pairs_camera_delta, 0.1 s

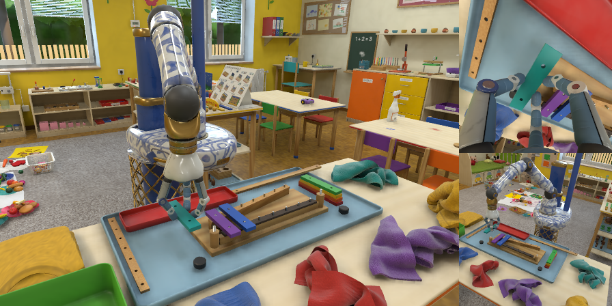R -102 134 738, -2 94 34, 84 -17 51, 31, tips 0 -28 147, 18 12 146, -18 12 146. Base. Camera 466, 1 -94 -34

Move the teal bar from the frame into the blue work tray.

position x=-26 y=+34 z=+0 rotation rx=-0.3 ry=-0.1 rz=+0.2 grip=-15 thumb thumb_x=+0 thumb_y=+6 thumb_z=-1 index index_x=-2 index_y=-3 index_z=-1 middle middle_x=+1 middle_y=-3 middle_z=-1 | base forward=+0 left=+0 turn_left=+0.0
